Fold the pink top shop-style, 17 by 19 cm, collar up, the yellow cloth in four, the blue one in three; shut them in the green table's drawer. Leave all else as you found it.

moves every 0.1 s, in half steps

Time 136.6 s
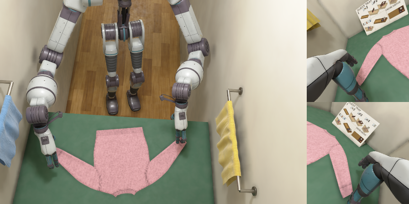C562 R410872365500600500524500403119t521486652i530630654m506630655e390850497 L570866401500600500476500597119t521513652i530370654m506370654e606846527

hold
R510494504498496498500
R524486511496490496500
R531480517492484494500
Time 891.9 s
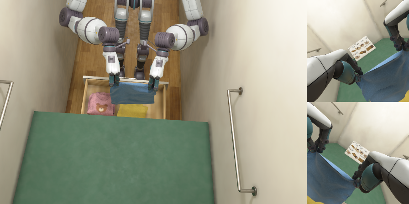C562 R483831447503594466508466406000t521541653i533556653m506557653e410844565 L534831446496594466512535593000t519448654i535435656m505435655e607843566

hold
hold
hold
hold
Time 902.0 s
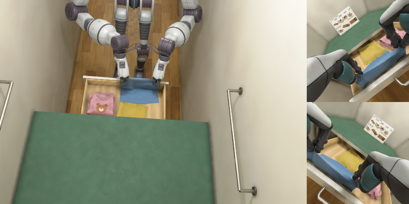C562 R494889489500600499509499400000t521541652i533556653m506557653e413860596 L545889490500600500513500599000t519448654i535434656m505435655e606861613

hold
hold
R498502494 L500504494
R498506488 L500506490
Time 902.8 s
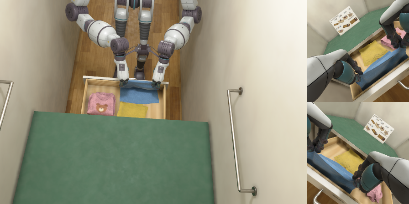C562 R494891485500600498509498400000t521541652i533556653m506557653e414860595 L545891487500600499513501599000t519448654i535434656m505435655e605861611

R499514480 L501512478496500500500
R499516478496498500500 L501514476
R499518476 L501518476496500500500
R497520476496500500500 L499518474
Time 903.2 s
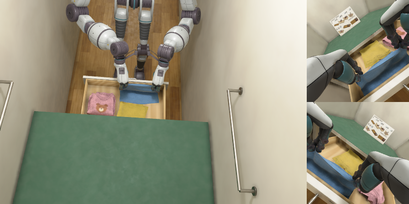C562 R494894481500600497509497400000t521541652i533556653m506557653e415860593 L545894482500600496513504599000t519448654i535434656m505435655e603862609

R497520474494500500500 L501520472494500502500
R497524472494500500500 L501520470
R499526472494500500500 L501524470494500500500
R499526472494500500500 L501524470494500500500
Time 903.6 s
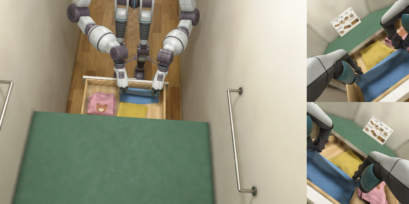C562 R494900475501600493509493401000t521541652i533556653m506557653e416860592 L545900475499600493513507599000t519448654i535435656m505435655e601862606

R497528474494500500500 L501528472494500500500
R497526476494500500500 L499528472494500502500
R499526476494500500500 L499526474494500502500
R499524478494500500500 L501522476494500500500
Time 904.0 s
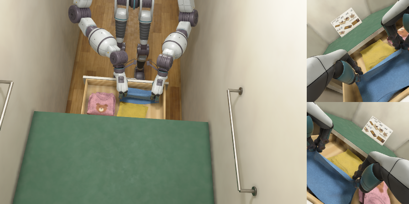C562 R494905470501599489508489401000t521541652i533556653m506557653e418861592 L545905469498599489513511599000t519448654i535435656m505435655e599863605

R499522480494498500500 L501522480494500500500
R499522482 L501520482494500502500
R499520486496500500500 L501520484494502502500
R498518488494500500500 L501518486
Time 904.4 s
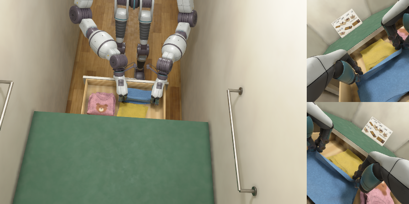C562 R494909466501599486509486401000t521541653i533556653m506557653e420861591 L545910466498599486514515598000t519448654i535435656m505435655e597863604

R498518490 L500516488496500500500
R498516490496500500500 L500514490
R498514492496500498500 L500514492496500500500
R498512494 L500512494496500500500
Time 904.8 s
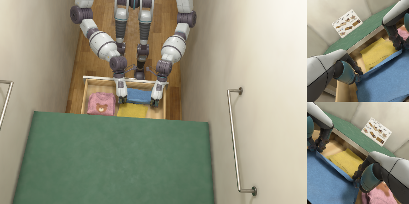C562 R494912464502599483509483402000t521541653i533556653m506557653e421861592 L545912464498599484513517598000t519448654i535435656m505435655e596863603

R498508496498500500500
hold
hold
hold
R500500496t503521493i496491496m501498498 L500500496t505475490i494516493m501508496
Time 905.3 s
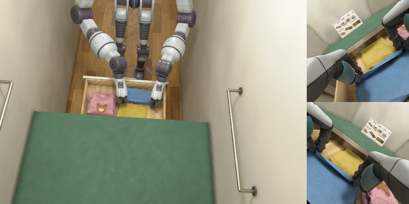C562 R493913464502598483508483402000t521541653i533556653m506557653e421861592 L545913463498598483513517598000t519448654i535435656m505435655e595864603

R500498494t502510497i497503500m500509501e494494492 L500500494t503492496i495505497m501498498
R498498492t501497500i497520502m500520502 L502498492t503512500i497492499m501488500
R498498492t501492501i498524502m500523503 L502498492t505515499i499485499m501488499
R500500494t501489502i499522500m500518501 L500500494t504520500i499485499m500485499
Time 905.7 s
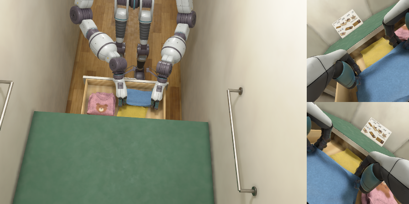C562 R493913463502598483509483402019t521538653i530576655m506578655e421861590 L545913462498598483513517598014t522458653i530424655m506424654e595863602

R502498494t500493501i499512499m500508500 L498498496t501513500i499489500m500491500
R500498494t500498500 L498496494t500505500i500496500m500496500
R500500494i499500500 L498498494
R500500494i500499500 L498498494i500501500
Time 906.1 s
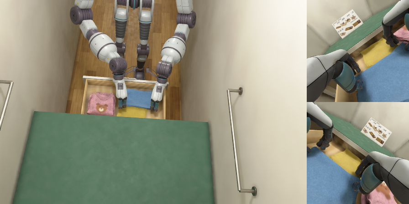C562 R493913461502598483509483402029t521534653i529583654m506583655e421860589 L545913461498598483513517598029t522467653i530417654m506417654e595863601

R500498494 L500498494
R500498490 L500500490
R500498488 L500500488
R501500486 L499500486
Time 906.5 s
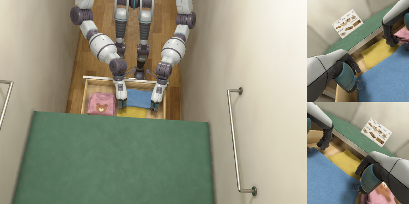C562 R493912459502598483509483402028t521534653i530582654m506583655e422860588 L545913458498598483513517598028t522466653i530418654m506417654e594863599

R499500486 L499500486
R498500488 L500500488
R498500488 L500498488
R500500488 L501498486
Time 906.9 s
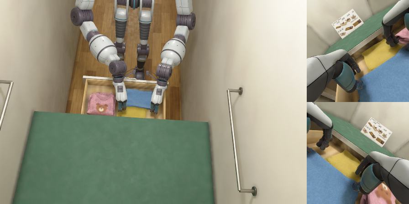C562 R493913456502598483509483402028t521534653i530582654m506583655e423859586 L545913456498598483513517598028t522466653i530418654m506417654e594862597

R500498488 L499498486
R500492492 L500492492
R500484498 L500484500
R500474500 L500476502
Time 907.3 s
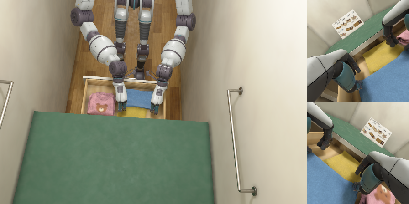C562 R493911455502598483509483402028t521534653i530582654m506583655e423859584 L545911454498598483513517598028t522466653i530418654m506417654e594862595

R500470502 L500470504e514494497
R500464502 L502464502
R500460504 L502460504
R500456508502500500500 L500456508502500500500
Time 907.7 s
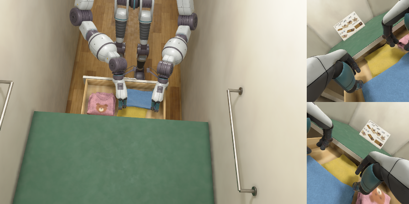C562 R493902456502598483509483402028t521534653i530582654m506583655e422858584 L545902455498598483513517598028t522466653i530418654m506417654e596861594

R500454512504500500500e484492491 L500454510504500500500
R499454514504500500500 L500454512504500500500
R501458514506500500500 L499458514506500498500
R501466514506500502500 L501466514506500498500
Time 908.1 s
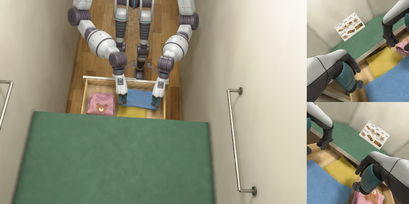C562 R493894459502599485509485401028t521534653i530582654m506583655e419857582 L545894458498599486513515598028t522466653i530418654m506417654e598860594

R500470512506500502500 L502470512506500500500
R500478512506500500500 L500478512506500500500
R500482508504500500500 L498482510
R500490504 L500490506
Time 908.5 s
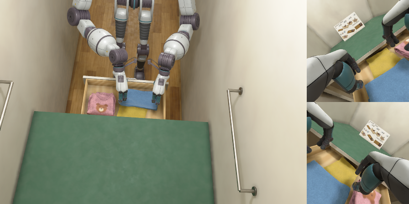C562 R493888461501599489509489401028t521534653i530582654m506583655e418856581 L545888461498599489513511598028t522466653i530418654m506417654e600859593

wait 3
R500500500
hold
L498498500
hold
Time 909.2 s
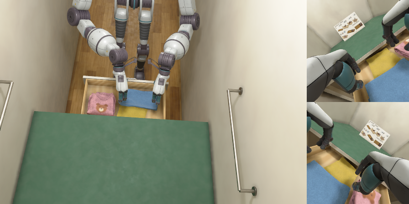C562 R493888461501599489509489401028t521534653i530582654m506583655e418856581 L545888461498599489513511599028t522466653i530418654m506417654e600859593

hold
hold
R500508500t500496500i500504500m500504500 L500510498502500500500t499504500i500496500m500496500
R500518498t500495500i500505500m500505500 L498520494
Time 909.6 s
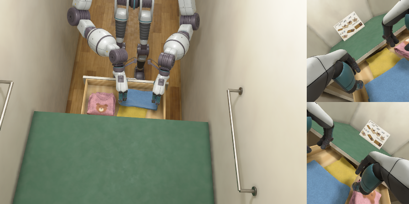C562 R493889461501599489509489401032t521532653i530584654m506585655e418856581 L545889460498599490513510599032t521468653i530416654m506415654e599859593

R500524498 L498526492502500500500m500497500
R500524496 L498526492504500498500
R502526496 L498526492
R502530498 L500530492502500500500
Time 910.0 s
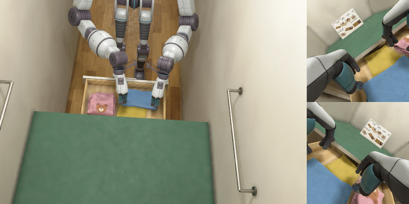C562 R494895460501599489509489401038t521529653i530587654m506587655e419857582 L544895459499600492513508599036t521470653i530414654m506414654e598859591

R502534500 L500534494504500500500
R502534498 L500536492
R500536498 L498538492504500500500
R500538498e502502504 L498540494
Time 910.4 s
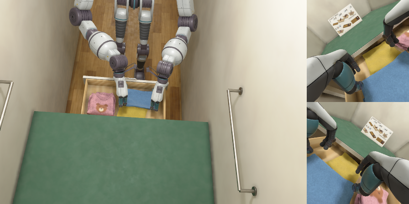C562 R494902460501599489509489401038t521529653i530587654m506587655e421858584 L544903457499600495513505599036t521470653i530414654m506414654e596859590

R500538498e502502504 L498538494504498498500
R500534498e504504506 L500538498
R502534500e506506506 L500534498502500500500
R502530500e506504506 L500534500502500500500
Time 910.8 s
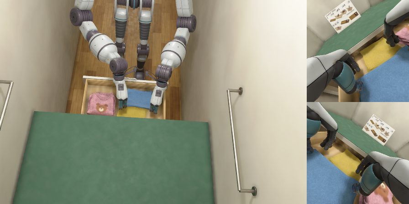C562 R494910460501599489509489401038t521529653i530587654m506587655e422859584 L544911457499600498513502599036t521470653i530414654m506414654e594860589

R500526500e504502506 L500528498
R498524500e504502506 L500526500
R500526502e504504506 L500526502
R500522500e504504504 L500524502
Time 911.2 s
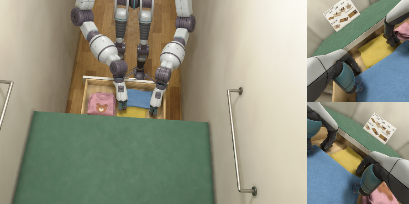C562 R494916460501599489509489401038t521529653i530587654m506587655e423859585 L544917457500600498512502599036t521470653i530414654m506414654e592860589

R500510498e502502502 L500512500500500500500
Re500500502
hold
Lt501500501
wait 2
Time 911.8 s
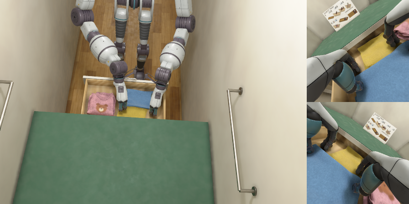C562 R494916460501599489509489401038t521529653i530587654m506587655e423859585 L544917457500600498512502599036t521470653i530414654m506414654e592860589

R500502502t500504500i500498500m500496500 L500504502t501497500i500503500m500503500
Rt500506500i500496500m500494500 L500504504t500495500i500505500m500505500
R500500504 L502504506t500495500
R500500504t500504500i500496500m500494499 L502504504t501495500i500505500m500505500
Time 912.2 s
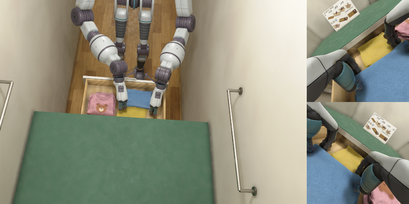C562 R494916461501599489509489401028t521534653i530583654m506582655e423860586 L544917458500600498512502599027t521466653i530419654m506418654e592861590

R500502504t500503500i500496500m500494499 L502504504t501496500i500505500m500505500
R500502502t500503500i500496500m500495500 L502504504t501496500i500505500m500505500
R500502502t500503500i500496500m500496500 L500504504t500495500i500505500m500505500
R500500504t500504500i500496500m500495500 L500504504t500495500i500505500m500505500
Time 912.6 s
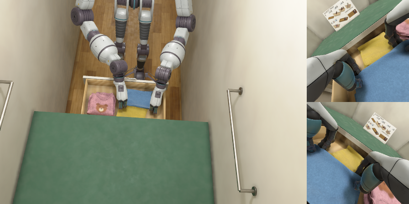C562 R494917462501599489509489401020t521537653i529578654m506576655e423860587 L544917459500600498512502599017t521462653i530425655m506424654e593861591

R500500504t500504500i500496500m500495500 L502504506t500495500i500505500m500505500
R500502504t500504500i500496500m500495500 L502504506t501495500i500505500m500505500
R500502504t500504500i500496500m500495500 L502504506t501494500i500505500m500505500
R500502504t500504500i500495500m500494500 L502504506t501494500i500506500m500506500
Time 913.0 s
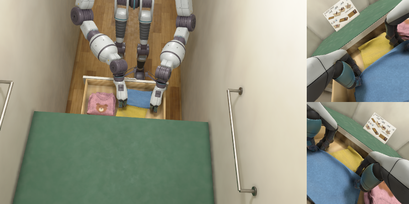C562 R494917463501599489509489401010t521542653i529574655m506571655e422860588 L545917460500600498512502599006t521457654i530430655m506430655e593861592

Rt500504500i500495500m500494500 L502504506t500494500i500507500m500506500
Rt500505500i500494500m500494500 L502504506t500494499i500507499m500506499
Rt500505500i500494500m500493499 Lt500493499i500508498m500506499
Rt500506500i500493500m500493499 Lt500497499i500504499m500502499
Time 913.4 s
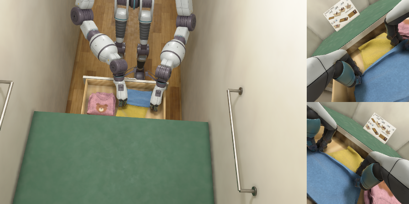C562 R494916463501599489509489401003t521544654i530569656m505566656e422860588 L545917461500600498512502599000t521454654i530434656m506434655e594861593

Rt500507499i500493499 Lt501487496i499510497m500504498
Rt500502499i500491498m501497498 Lt502477492i499517494m501508496
Rt501514496i500490497m501493497 Lt503470488i499521491m501510495
Rt502524492i499485494m501490495
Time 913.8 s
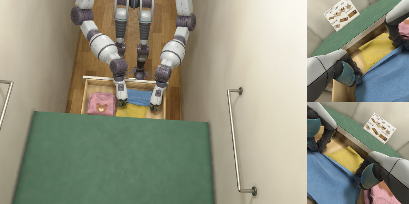C562 R494916463501599489509489401000t521544654i530565655m505564656e422860588 L545917461500600498512502599000t521453654i531436655m506436654e594861593

Rt503531488i499481492m501487494 Lm500508496
hold
Li495515493
hold
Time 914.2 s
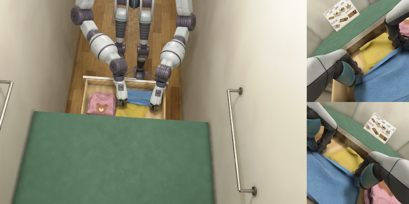C562 R494917463501599489509489401000t522546654i532565655m505561655e422860588 L545917461500600498512502599000t521451653i534440654m505437654e593861593

Rm502491495
hold
R498502500
R498498502 L502500502
R500496502 L502496504
R500490504 L502490506
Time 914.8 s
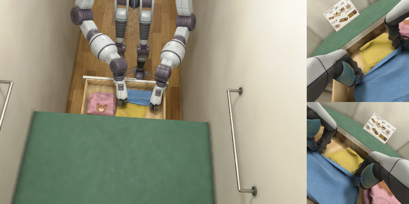C562 R494916464501599489509489401000t523546654i532565656m506561655e422860588 L545917461500600498512502599000t521451653i533440654m505437654e594861593

R500486508 L502484508
R500482510 L502480510
R500482512 L502480510
R500484510 L502482510
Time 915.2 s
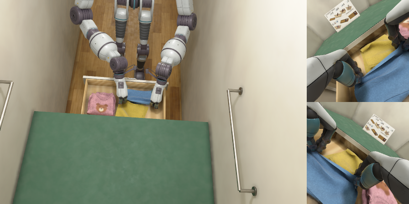C562 R494913465501599489509489401000t523547654i532565656m506560654e421860589 L545913463500600498512502599000t521451653i533440654m505437654e595861595

R500486510500500500500 L502482508
R500490508 L502488508
R500492506 L500492506
R500496502 L500496504
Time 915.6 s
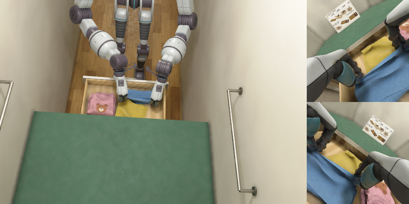C562 R494909467501599489509489401000t523547654i532565656m506560654e420861591 L545910465500600498512502599000t521451653i533440654m505437654e596861596

hold
L502502500
hold
hold
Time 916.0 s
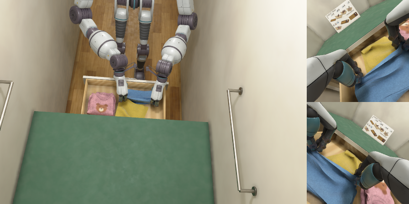C562 R494909467501599489509489401000t523547654i532565656m506560654e420861590 L545909465500600498512502599000t521451653i533440654m505437654e596861596

R500506500 L500504498
R500510496 L500508494
R498514494 L500512492
R498514492e498496494 L500512492
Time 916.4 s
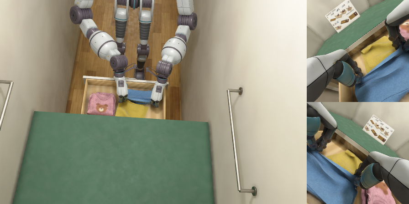C562 R494911466501599489509489401000t523547654i532565656m506560654e421861590 L545910464500600498512502599000t521451653i533440654m505437654e596861595

R500516492e500498494 L500514492
R498518492e504500494 L500514492
R498520492e504500496 L498516494
R498512490 L498510490
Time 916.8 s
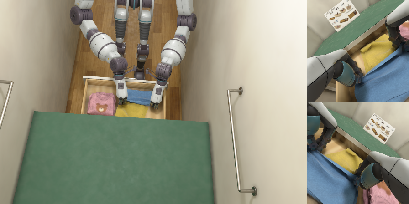C562 R494915464501599489509489401000t523547654i532565656m506560654e421860589 L545914462500600498512502599000t521451653i533440654m505437654e595861594

R498514494 L500510492
R500516496 L500512496
hold
hold
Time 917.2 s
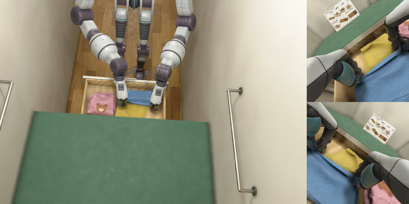C562 R494916463501599489509488401000t522547654i532565656m506560654e422860588 L545915461500600498512502599000t521451653i533440654m505437654e594861593

R496508500
hold
Rt502528489i497482492 L500500498
R496508498504500500500t501518493i497491495m500501498
R496508496506500500500t500498498i498508499m500512500
R496506494506500502500t499482500i498513499m500525501
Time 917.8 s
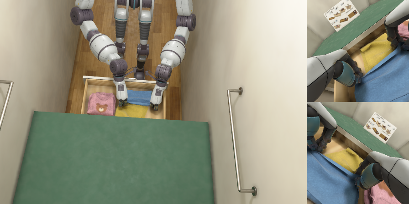C562 R494916463501599490509490401000t522548653i531567655m506562654e422860587 L545916461500600498512502599000t521451653i533440654m505437654e594861593

R498502494506500502500t499478501i499519500m500523501
R500500496508500500500t499479500i499519499m501521500
R500500496508500500500t500488500i499515499m501514500
R500500494506500500500t500493500i499510499m501509500
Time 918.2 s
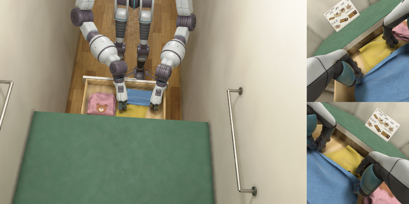C562 R494917462500600496509496400044t521525653i529590654m506590654e423859584 L545915461500600498512502599000t521451653i533440654m505437654e594861593

R500500494506500500500t500501500i500501500m500505500
R500500496508500500500t500505500i501495501m500501500
R500500496508500500500i501494501m499499500
R500500496506500500500i500494500m499498500
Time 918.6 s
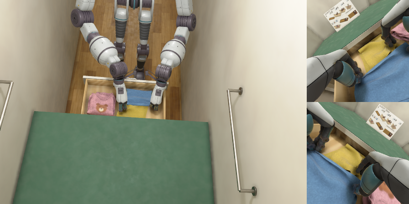C562 R493916461500600500509500400045t521527653i530590654m506593654e424858581 L545915461500600498512502599000t521451653i533440654m505437654e594861593

R500500496506500500500i500496500m499497501
R500500496508500500500i500497500m500497501
R500500496508500500500i500498500m500497501
R500500496506500500500
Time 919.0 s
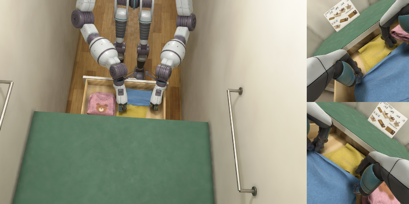C562 R494916461500600506509506401039t521528653i530586655m506589655e425857578 L545915461500600498512502599000t521451653i533440654m505437654e594861593

R500500496506500502500m500498500
hold
R500502498m500499500
Ri500501500
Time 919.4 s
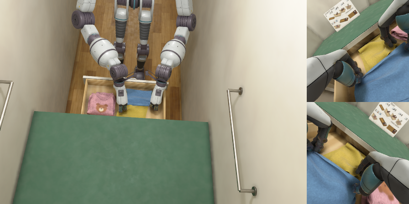C562 R494916460499600508509508401037t521529653i530585654m506587655e426856576 L545915461500600498512502599000t521451653i533440654m505437654e594861593

hold
Ri500502500
hold
R500500500
R500492500i500502501
R500484500
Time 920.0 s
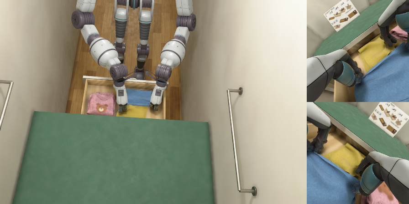C562 R494915460499600508509508401038t521529653i530588655m506587655e426856576 L545916461500600498512502599000t521451653i533440654m505437654e594861593

R500476500
R500472500i500499499
R500470500
R498468498500500500500
